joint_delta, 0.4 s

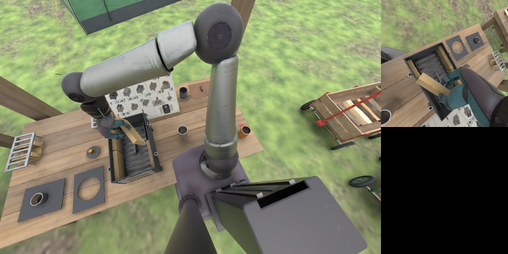R joints 1 31 72 99 -25 67 -39, 298 318 314, 20 -44 -88, -37 80 -48, 14, tips 15 34 123, 24 63 125, 6 63 125, -10 43 56, -22 42 51. Torso joints 597. Base. Camera 0 135 801, 41 -14 -90, -32 -95 0

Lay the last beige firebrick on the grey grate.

R476527391431479490636486t503523491i498485495m499486494r500500500l500500500
